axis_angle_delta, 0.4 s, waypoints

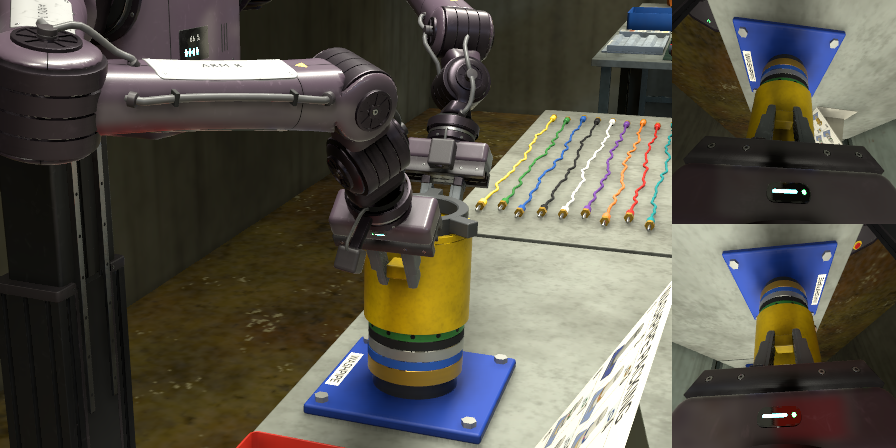R 422 -78 188, -2 58 -82, -100 -3 0, 24. L 417 91 188, 1 -56 -83, 100 3 -1, 24. Camera 746 -1101 583, -35 89 -30, 93 36 0

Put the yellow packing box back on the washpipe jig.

right position: -0.1 -0.2 -2.8; rotation: -0.95 -0.30 -0.08 0.4; gripper: 0.0
left position: 0.0 0.0 -2.4; rotation: -0.76 -0.51 -0.40 0.8; gripper: 0.0
